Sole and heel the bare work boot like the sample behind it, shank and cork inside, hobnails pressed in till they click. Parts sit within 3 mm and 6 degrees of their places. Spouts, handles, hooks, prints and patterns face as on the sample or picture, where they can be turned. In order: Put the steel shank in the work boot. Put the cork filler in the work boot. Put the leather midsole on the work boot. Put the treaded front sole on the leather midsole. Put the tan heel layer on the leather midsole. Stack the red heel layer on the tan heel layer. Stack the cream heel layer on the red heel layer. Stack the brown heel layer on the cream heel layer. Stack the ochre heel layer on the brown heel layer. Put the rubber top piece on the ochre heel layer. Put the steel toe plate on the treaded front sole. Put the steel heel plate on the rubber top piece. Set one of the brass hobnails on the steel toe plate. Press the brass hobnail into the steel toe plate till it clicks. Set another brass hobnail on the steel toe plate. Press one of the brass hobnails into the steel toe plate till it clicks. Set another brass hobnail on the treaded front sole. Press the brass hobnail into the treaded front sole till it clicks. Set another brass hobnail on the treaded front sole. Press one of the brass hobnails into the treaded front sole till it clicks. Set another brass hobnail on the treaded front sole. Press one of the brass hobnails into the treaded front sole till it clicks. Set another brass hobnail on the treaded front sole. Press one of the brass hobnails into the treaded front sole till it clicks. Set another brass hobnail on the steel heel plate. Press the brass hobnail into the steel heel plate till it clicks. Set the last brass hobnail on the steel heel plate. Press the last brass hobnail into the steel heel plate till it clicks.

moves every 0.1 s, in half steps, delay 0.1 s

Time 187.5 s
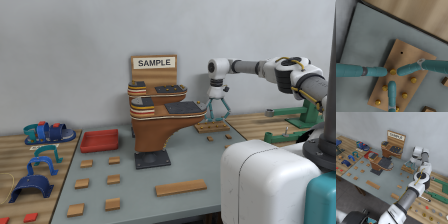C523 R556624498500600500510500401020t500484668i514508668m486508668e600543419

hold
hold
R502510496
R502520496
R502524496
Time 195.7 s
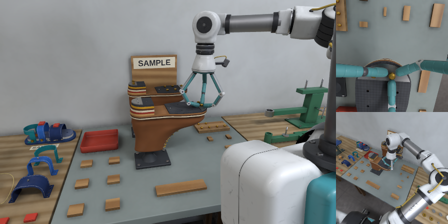C523 R529579429500600500476500403016t500485667i513507668m487507668e615506404

Rt500505500i495498500m505498500
Rt500505500i496497500m505497500
Rt500505500i496497500m504497500
Rt500505500i496497500m504497500
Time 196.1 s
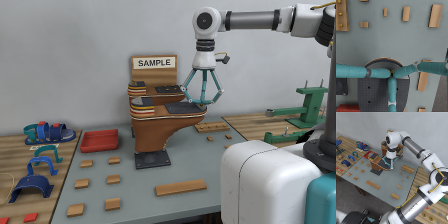C523 R529576429500600500476500403004t500491668i507504668m493504668e615506404

R499500497t500502500i499500500m501500500
R499510497t500503498i496498497m504498497
R499524497m505497497
R499532497t500503498
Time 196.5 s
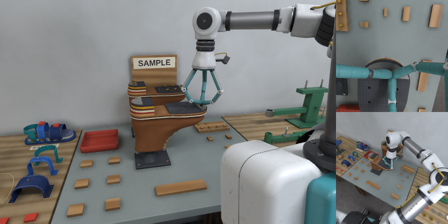C523 R529576429500600500476500403000t500494668i506503668m495503668e615506404

R499538497501500498500t500505498i494497498m506496498
R501538498
R501536498
hold
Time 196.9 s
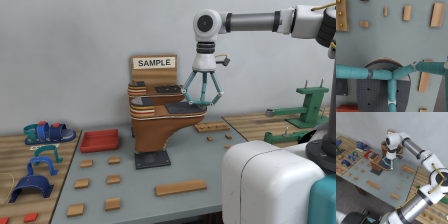C523 R529578429499600501476501403000t500494666i506502665m495503665e615507405

hold
R501518498
R501502498
R505488504
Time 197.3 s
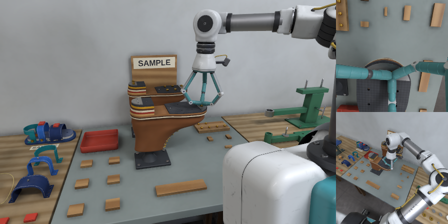C523 R529578429499600501476500403000t500494665i506502665m495503665e615507405

R512478512t500504499m506496499
R526480531500496500500t500500499i498499499m502498499
R540486550500492500500t500494500i504503499m496502499
R554508571500488500500t500490500i508506500m491505500
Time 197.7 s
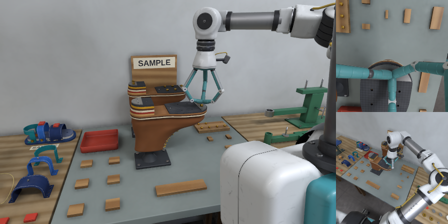C523 R530576431500600500476500403000t500494667i506502668m495503668e615507404

R564530588500486500500e530530506
R568550595500484500500e530542511
R566562596502484501500e522544514
R562572594503484499500
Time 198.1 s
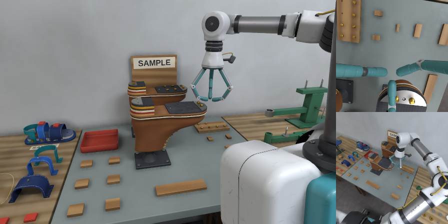C523 R540579445500600499484499401018t500484667i513508668m487508668e620511405

R560576593503484499500
R561580591503484499500
R560582589500484500500
R557584590502484501500
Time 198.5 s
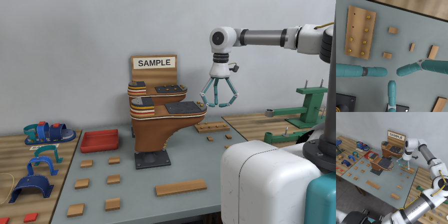C523 R551592461500600500493500400019t500484667i514508668m486508668e623519408

R558584588502484501500
R556584587503484499500
R554584582503484499500
R545582572503486499500
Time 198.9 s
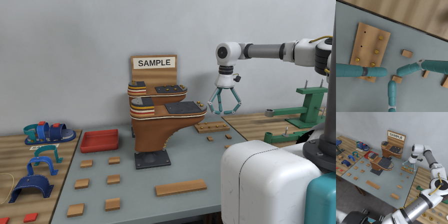C523 R561606477500600499503499400019t500484667i514508668m486508668e622528411

R538576558503490499500
R525562537503494499500
R514548519
R505528504
